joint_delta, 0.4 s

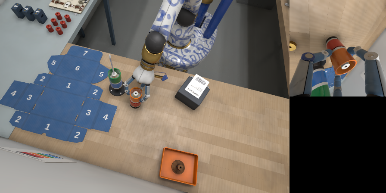R joints 6 12 3 121 -3 20 2, 545 -25 84, 47 -3 -88, 88 -4 47, 50, tips 0 -25 146, 32 18 146, -33 18 146. Torso joints 415. Base. Camera 797 107 718, -37 -14 -92, -46 88 5

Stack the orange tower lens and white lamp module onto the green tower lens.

R510437494440508623502485t500509497i487493496m515493496
